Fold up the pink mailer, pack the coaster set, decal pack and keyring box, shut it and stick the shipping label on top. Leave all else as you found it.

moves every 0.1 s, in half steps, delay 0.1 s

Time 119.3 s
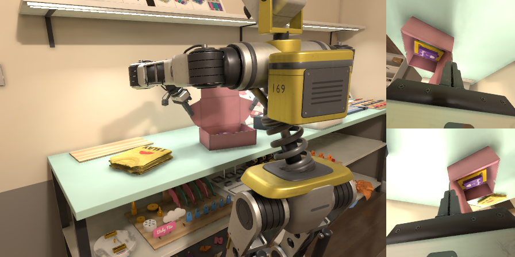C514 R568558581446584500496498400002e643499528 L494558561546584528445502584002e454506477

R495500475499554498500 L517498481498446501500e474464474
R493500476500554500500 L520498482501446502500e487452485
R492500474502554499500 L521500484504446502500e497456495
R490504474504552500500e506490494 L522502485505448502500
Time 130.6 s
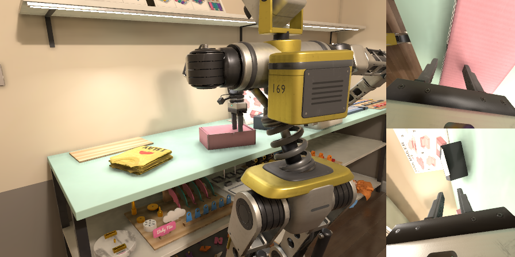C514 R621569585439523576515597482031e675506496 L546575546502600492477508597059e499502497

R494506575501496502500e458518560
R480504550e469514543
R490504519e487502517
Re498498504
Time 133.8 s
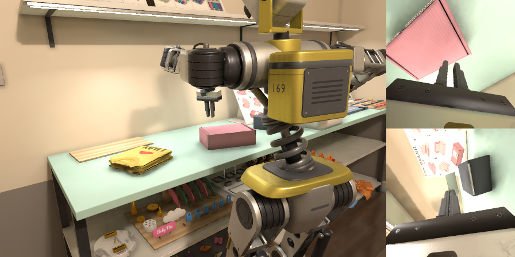C514 R622555604436521573514598484000e670505504 L516561564506599514415498553014e480494493

hold
hold
hold
R472500484500506500500
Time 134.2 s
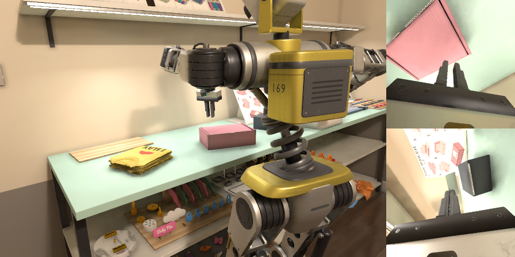C514 R622555604435521573514598484000e670505504 L516561564506599514415498553014e480494493

R445500467501514502500
R439500461500514500500 L500500500
R445502464499512498500e507510484
R450500469500510500500e504512491
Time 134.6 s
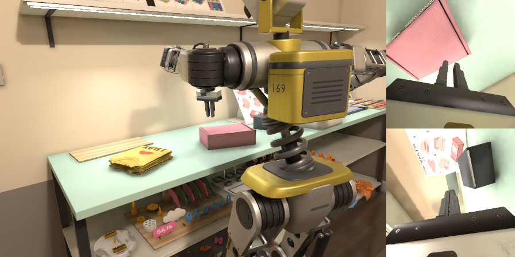C514 R613555598441520578512598483000e672505501 L516561564506599515415498553014e480494493

R450502469500510500500
R446500466502512499500
R439500461502514499500
R434502457500516500500
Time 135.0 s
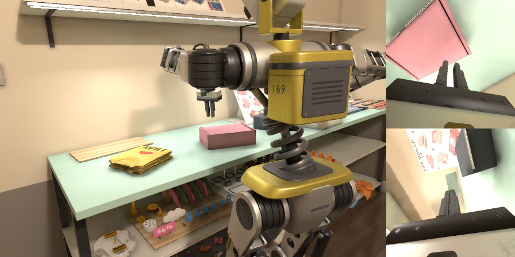C514 R601555591448520583510598483000e672507500 L516561564506599514415498553014e480494493

R428504454500518500500
R420504449499518498500
R417504446499518498500
R417502446500520500500
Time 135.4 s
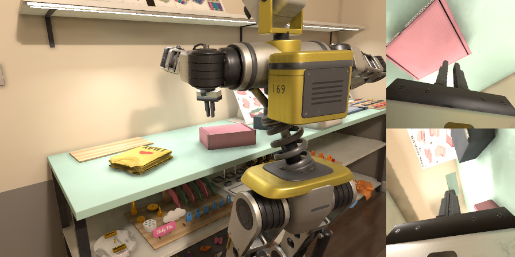C514 R585556580459520589508598481000e667511508 L516561564506599514415498553014e480494493

R417502446500520500500e417544565
R417502446500520500500e402548563
R417500446500520500500e390554553
R418502445500520500500e381558542
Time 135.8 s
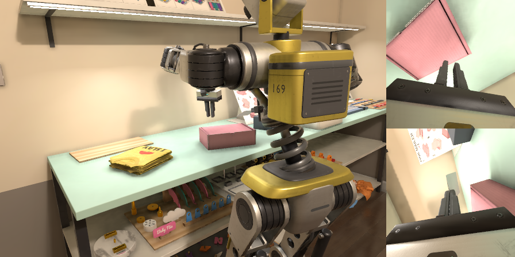C514 R566556568473521594506598480000e649521521 L516561564506599514415498553014e480494493

R418500445502520499500e373556528 Le502494499
R418502445502520499500e367554513
R418500445500520500500e367548500
R425508448500518500500e380542488 L511504503
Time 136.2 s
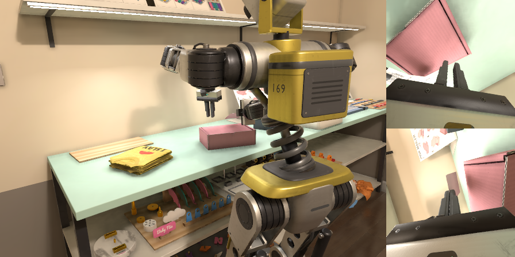C514 R547557556487521597503598480000e621533528 L516561564506599515415498553014e480493493

R448526465501512502500e420532481 L542514513
R474542483 L569524520500502500500
R492548493500502500500 L576528524
R496546498 L564530519
